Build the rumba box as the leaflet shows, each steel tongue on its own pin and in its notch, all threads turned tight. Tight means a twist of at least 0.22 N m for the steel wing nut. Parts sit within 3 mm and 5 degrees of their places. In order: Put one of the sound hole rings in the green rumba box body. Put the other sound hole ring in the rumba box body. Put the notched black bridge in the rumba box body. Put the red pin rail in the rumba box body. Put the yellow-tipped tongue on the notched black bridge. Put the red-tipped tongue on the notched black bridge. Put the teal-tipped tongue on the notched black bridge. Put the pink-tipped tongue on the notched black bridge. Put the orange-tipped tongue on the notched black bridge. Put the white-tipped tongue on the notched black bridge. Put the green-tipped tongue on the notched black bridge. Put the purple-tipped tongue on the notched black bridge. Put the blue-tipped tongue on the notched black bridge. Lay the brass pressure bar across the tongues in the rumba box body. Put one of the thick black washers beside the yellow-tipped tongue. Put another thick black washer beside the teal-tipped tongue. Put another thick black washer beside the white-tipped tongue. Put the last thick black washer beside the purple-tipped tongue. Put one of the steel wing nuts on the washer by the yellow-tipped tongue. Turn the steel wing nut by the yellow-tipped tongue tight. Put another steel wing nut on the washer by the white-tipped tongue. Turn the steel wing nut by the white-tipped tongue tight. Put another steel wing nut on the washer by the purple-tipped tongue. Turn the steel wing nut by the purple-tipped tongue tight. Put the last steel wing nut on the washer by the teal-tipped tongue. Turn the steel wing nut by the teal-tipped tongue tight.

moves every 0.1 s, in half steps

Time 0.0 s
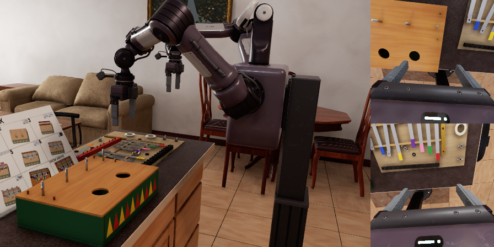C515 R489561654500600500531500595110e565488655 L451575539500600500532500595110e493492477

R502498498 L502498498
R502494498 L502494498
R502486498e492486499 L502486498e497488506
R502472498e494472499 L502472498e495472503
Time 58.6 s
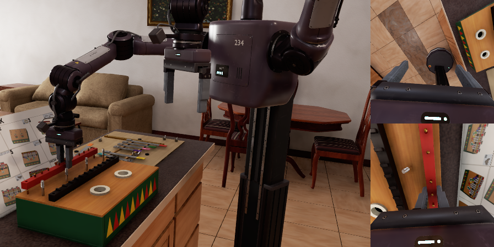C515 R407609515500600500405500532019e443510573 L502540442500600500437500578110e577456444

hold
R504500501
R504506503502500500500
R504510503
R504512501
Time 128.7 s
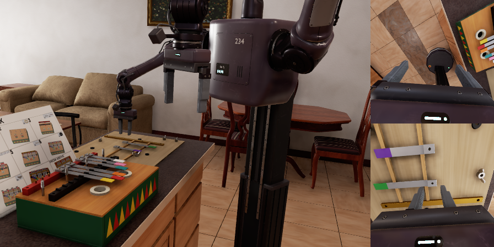C515 R429624673500600500405500531037e491515656 L502540442500600500437500578110e577456443

R502510500e492512497
R504528499500502500500
R504532501
R502524500
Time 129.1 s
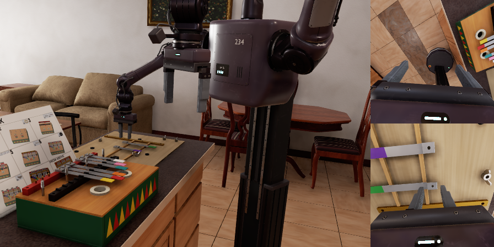C515 R429630673500600500405500532037e489518655 L502540442500600500437500578110e577456443

R497514506502500502500e489518494
R497510510504502503500e513550494
R506516499500500500500e522576489
R512518490496498497500e510558487
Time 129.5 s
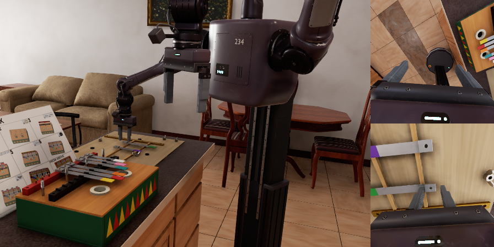C515 R429634674500600500405500532037e491528653 L502540442500600500437500578110e577456443

R507510493e501528490
R504502499
hold
hold
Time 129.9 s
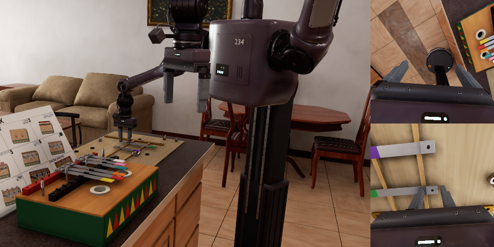C515 R429635673500600500405500531037e492531652 L502540442500600500437500578110e577456443

R502496500500500500462
hold
hold
R504498499
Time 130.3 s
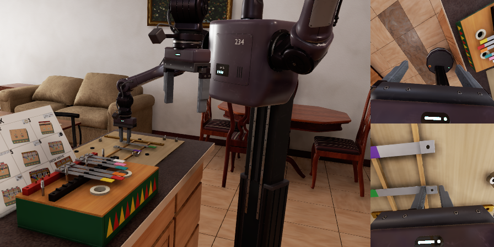C515 R429635673500600500405500531026e491531652 L502540442500600500437500578110e577456443

hold
hold
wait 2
R503482494
R501466482
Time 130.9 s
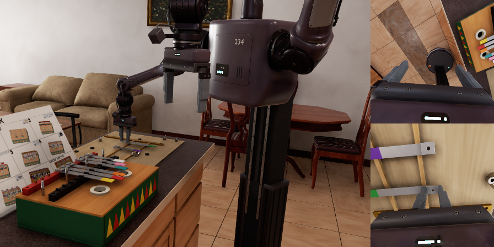C515 R429632672500600500405500531026e492531653 L502540442500600500437500578110e577456443

R497460451
R493462422
R490462405
R489462399e491482503
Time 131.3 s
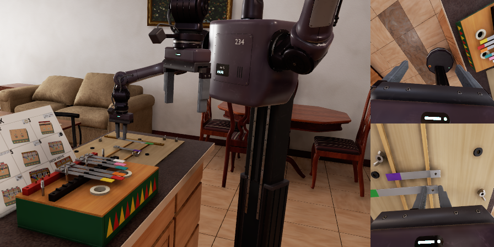C515 R427625658500600500405500531026e496529654 L502540442500600500437500578110e577456443

R489464399e475464502
R491466400e462456498
R491466400e453452493
R491464400e447448488
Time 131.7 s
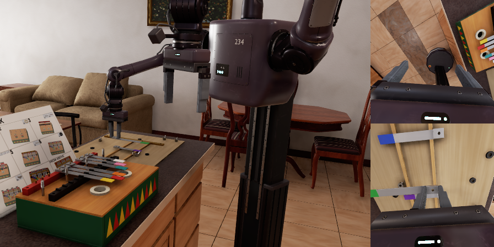C515 R424617633500600500405500531026e489520655 L502540442500600500437500578110e577456443

R491464400e442452481
R491466398e439458475
R491464398e442468471
R491464400
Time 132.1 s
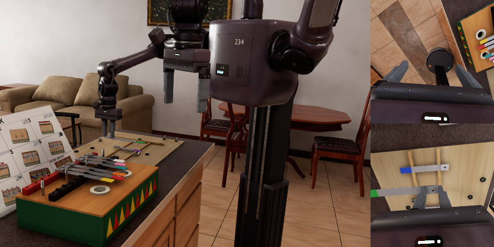C515 R421610610500600500405500531026e478511650 L502540442500600500437500578110e577456443

R489466399
R487464399
R489464399
R491464400
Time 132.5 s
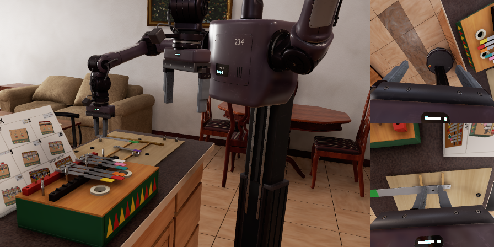C515 R418603588500600500405500531026e466508641 L502540442500600500437500578110e577456443

R491464400
R489466399
R489470399e445476421
R491476400e450474418
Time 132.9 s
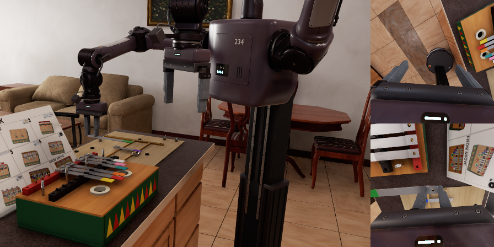C515 R414596566500600500405500531026e454504627 L502540442500600500437500578110e577456443

R489484397
R489492395
R490498393
R490502393
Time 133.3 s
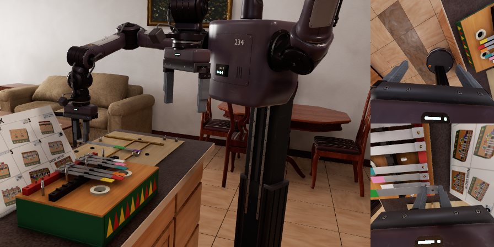C515 R412595545500600500405500531026e445501607 L502540442500600500437500578110e577456444

R491506396
R491510400
R492512416
R495512437e502508419
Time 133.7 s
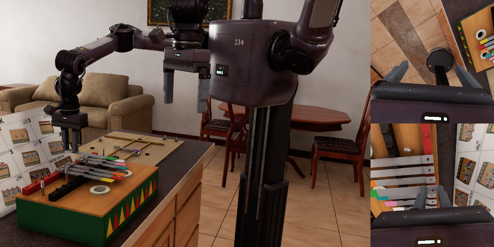C515 R409598522501600500405500531026e442503585 L502540442500600500437500578110e577456444

R499506465
hold
R501496504
hold
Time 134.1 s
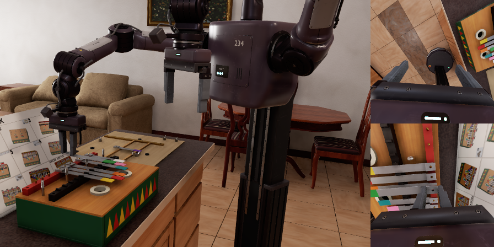C515 R408599519500600500405500531026e442503581 L502540442500600500437500578110e577457444

hold
hold
B503502500
B511507500
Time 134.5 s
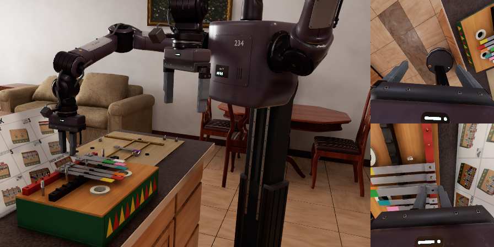C515 R408599518500600500405500531026e442503580 L502540441500600500437500578110e577457443

B521514500
B529519500
B531520500
B528517500
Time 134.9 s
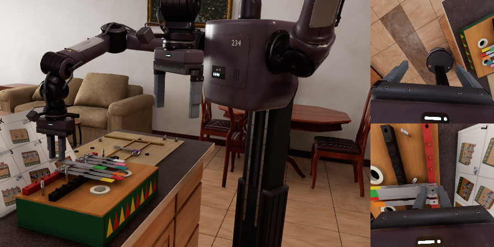C515 R403599503500600500405500531026e438503566 L496541426500600500437500578110e572457431

B518512500
hold
hold
hold
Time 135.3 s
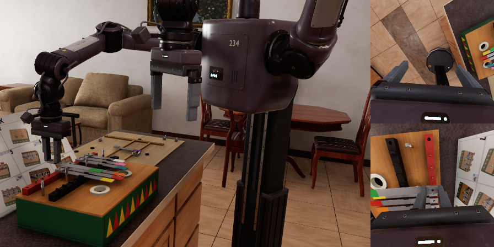C515 R403598501500600500405500531026e436503564 L496540424500600500437500578110e572456425

hold
R497504491500500498500
hold
hold
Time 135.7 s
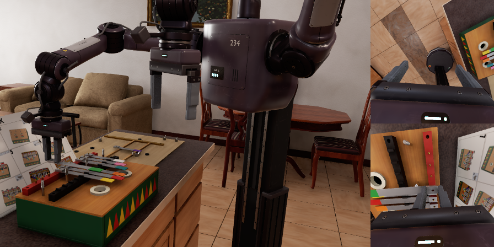C515 R402599501501600500405501531026e436503562 L495540423500600500437500578110e571457426

hold
R507492507
hold
R504498501 L503498505
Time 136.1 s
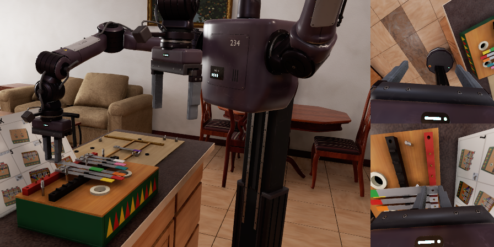C515 R403598501500600500405501531026e436503563 L496540424500600500437500578110e572457426

R499504482
R495510465
R498526471
R502538488
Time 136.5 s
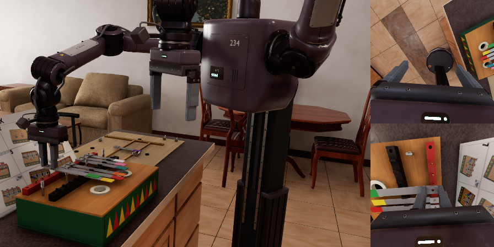C515 R401603495501600500405501531026e437505556 L495540423500600500437500578110e571457426

R504524501
hold
hold
hold
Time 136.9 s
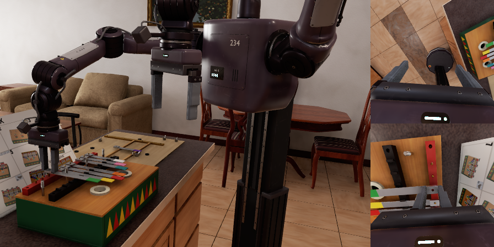C515 R402605496500600500405501531026e437507556 L496540424500600500437500578110e571457426

R500502502
R498506502500502500500
R500508502
R504510501
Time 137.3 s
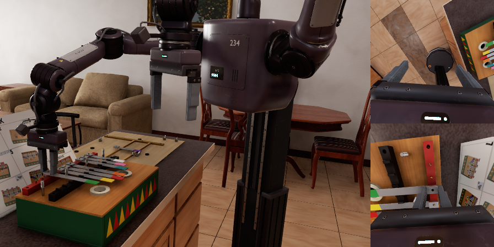C515 R401607496501600500405501532026e437508555 L496540423500600500437500578110e571457426

R504512501
R504510503
R504506503
hold
hold
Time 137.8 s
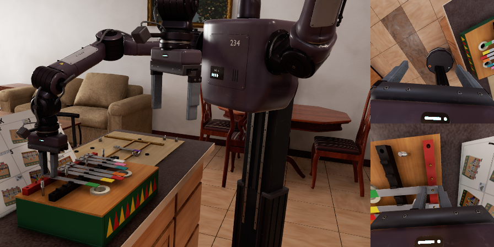C515 R401609496500600500405500532026e437509555 L496540424500600500437500578110e571457426

R504502501500500500510
R504502501500500500508
hold
hold
hold
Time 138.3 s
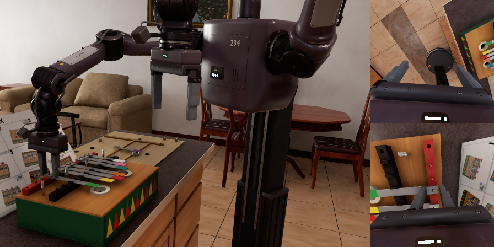C515 R401609496500600500405500532034e437510555 L496540424500600500437500578110e571457426

hold
hold
hold
R503478507
R504458513
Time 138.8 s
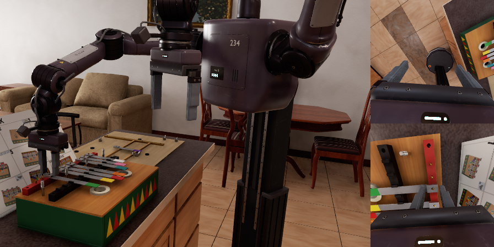C515 R401606496500600500405500532034e437509555 L496540423500600500437500578110e571457426

R504452527
R508460542
R509472546
R511482550500500500504
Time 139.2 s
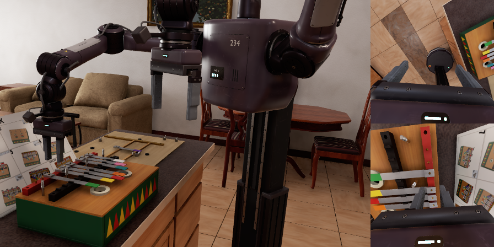C515 R402599505500600499405500532034e436504565 L496540424500600500437500578110e571457426

R512486571e503486561
R513490591e507488578 Le490502500
R517496604e513496589
R517502606
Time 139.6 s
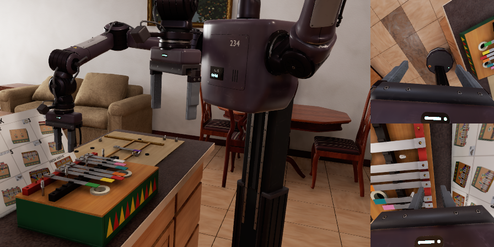C515 R405598525500600499405500532038e438502584 L496540424500600500437500578110e571457426

R518506608
R517504606
R517506604
R517506602
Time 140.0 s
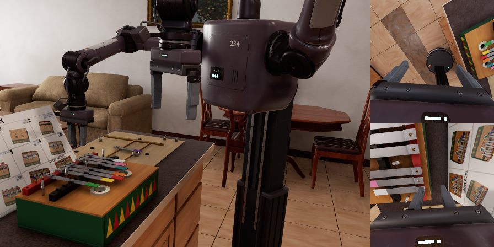C515 R408599548500600499405500532038e445504604 L496540424500600500437500578110e571457426

R517510604
R517514604
R517518602
R517522602
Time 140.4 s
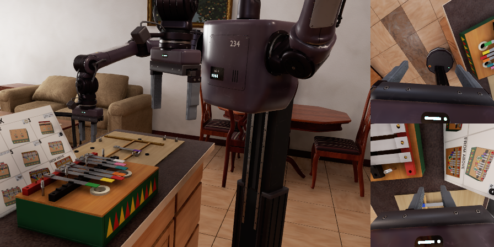C515 R411602568500600499405500532038e457509621 L496540424500600500437500578110e571457426

R517524602
R515524599
R515524599
R515524601
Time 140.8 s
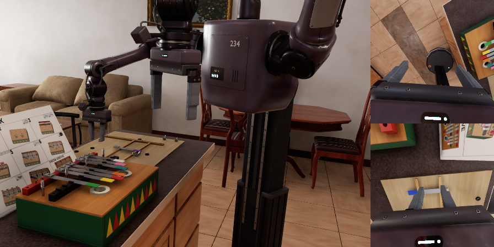C515 R414608591500600499405500532038e470512631 L496540424500600500437500578110e571457426

R515524601e545510525
R517524600e545508523
R517524600e538504518
R517524602e528502512
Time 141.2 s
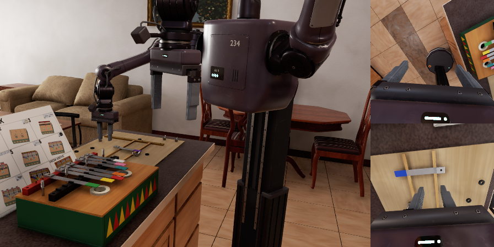C515 R418615616500600499405500532038e480514636 L496540424500600500437500578110e571457426

R515524601e523504509
R517524600
R517524602
R515522599
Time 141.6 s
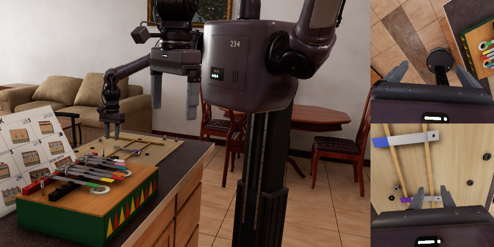C515 R420620636500600499405501532038e485514638 L496540424500600500437500578110e571457426

R514522593
R512518579
R507508546502498502500
hold
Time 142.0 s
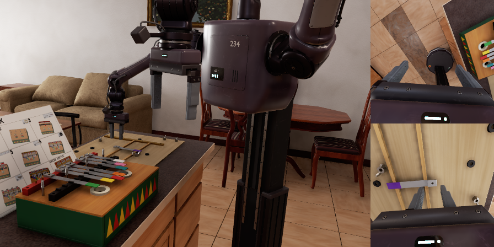C515 R422624653500600500405500531038e483513637 L496540424500600500437500578110e571457426

R504498499
hold
R504502499
R504518499
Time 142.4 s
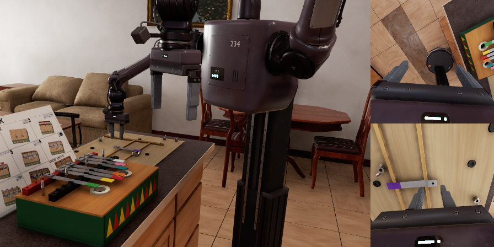C515 R423625652500600500405500532038e483513637 L496540424500600500437500578110e571457426

R502534498
R500540498e472518488
R502538500e472510486
R502524500e470496487
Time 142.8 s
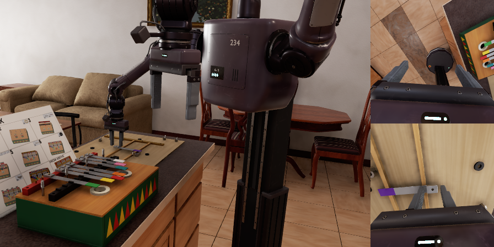C515 R422634652500600500405500531038e478515635 L495540424500600500437500578110e571457425

R506510501e475488490
hold
R504498499500500500500
hold
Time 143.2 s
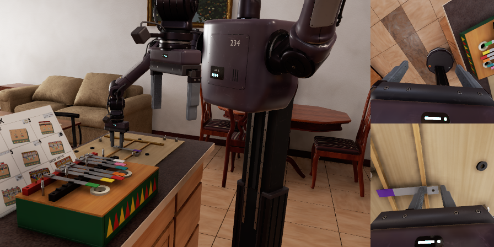C515 R423635652500600500405500532038e476514634 L496540424500600500437500578110e571457425

R502496498500500500462
hold
hold
hold
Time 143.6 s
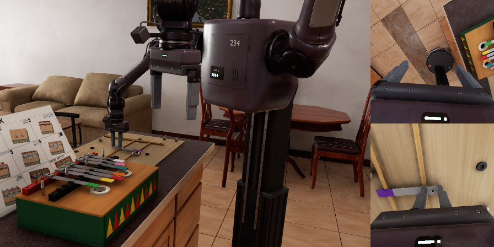C515 R423635652500600500405500532026e476514634 L496540424500600500437500578110e571457425

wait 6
R502496498
hold
hold
hold
R503480492
R503464480e515482508
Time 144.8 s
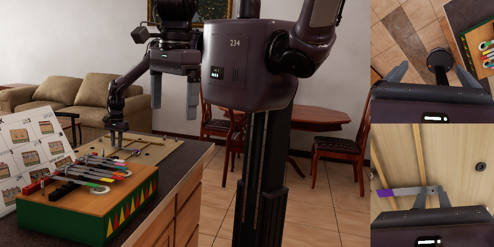C515 R422633651500600500405500532025e477513635 L496540424500600500437500578110e571457425

R501460450e519482509
R500458419
R496456402
R495456398
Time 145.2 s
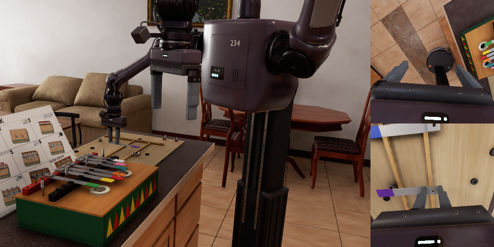C515 R422625639500600500405500532025e482510637 L496540424500600500437500578110e571457425

R495458398
R495458398
R495460398e481508491
R493460396
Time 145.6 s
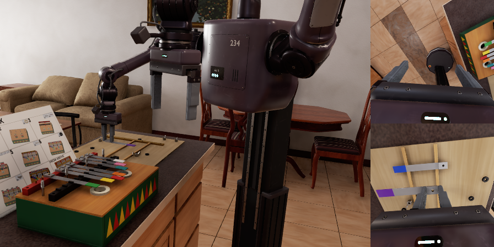C515 R420615613500600500405500532025e481510637 L496540424500600500437500578110e571457425

R493460396
R493460396
R493460398
R491462398
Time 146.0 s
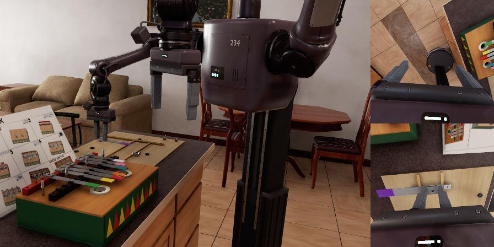C515 R417607591500600500405500532025e472510632 L496540424500600500437500578110e571457425

R491462398
R491464396
R490470393
R490476393
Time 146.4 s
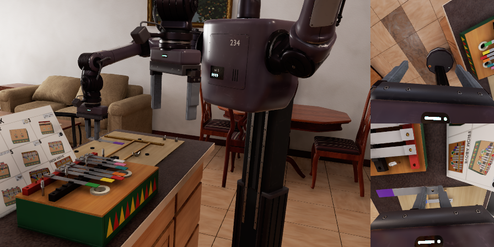C515 R414600567500600500405500532025e459509622 L496540424500600500437500578110e571457425

R486484393e433482423 Le496500501
R484494392
R482496392
R484498392
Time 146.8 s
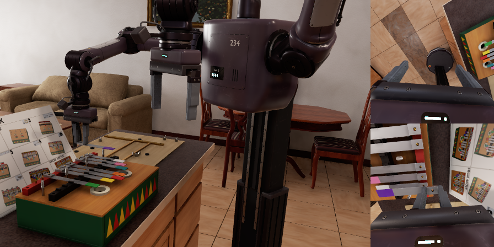C515 R410598544500600500405500532025e445505604 L496540424500600500437500578110e571457426

R482496392
R483498394
R481498394e472496393
R480496394e479494386
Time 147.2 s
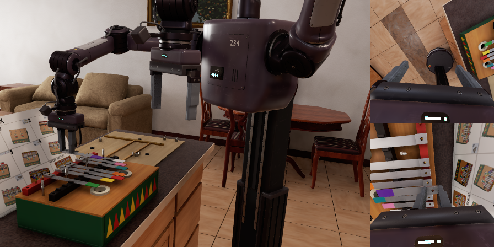C515 R405598520500600500405500532025e437505582 L496540424500600500437500578110e571457426

R480496392e490500379 Le492502501
R480500392e498502376
R477498395e514508369
R479494400
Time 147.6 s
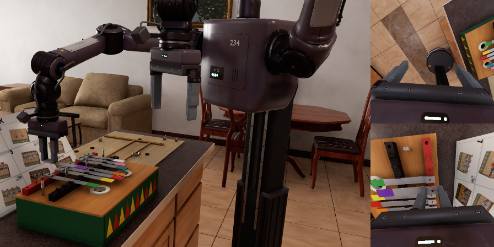C515 R400598496501600500405500532025e437505556 L496540424500600500437500578110e571457426

R484500421
R490506446
R496524473
R501538494
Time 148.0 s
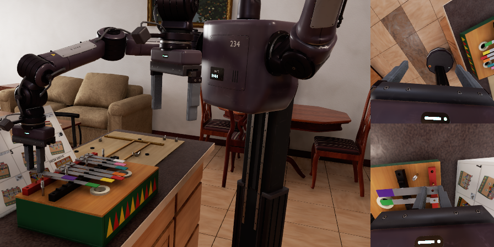C515 R397601482500600500405500532025e442509538 L496540423500600500437500578110e571457426

R503530505
hold
hold
hold
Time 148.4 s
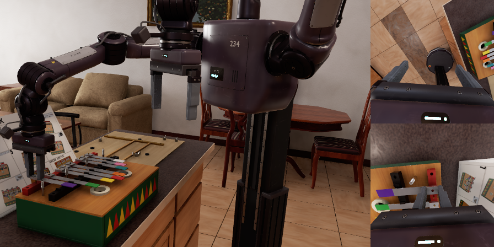C515 R397605482500600500405500532025e442511537 L496540424500600500437500578110e571457426

hold
hold
hold
R505498507
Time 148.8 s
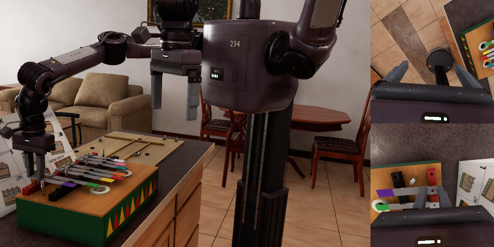C515 R397605482500600500405500532025e442511537 L496540423500600500437500578110e571457426

hold
hold
R503498505
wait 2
R503502505
